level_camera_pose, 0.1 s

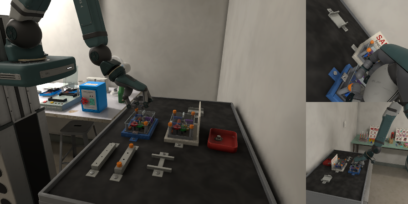R -50 267 662, 9 99 -12, 98 -11 -17, 4, tips 17 34 104, 18 62 108, 6 43 74. Base. Camera 315, 0 33 94, 100 -1 0
R488567416509599488598489483004t500500500i500500500m500500500 B500500500

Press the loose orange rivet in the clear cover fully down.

R488565415509599488598489483008t502495506
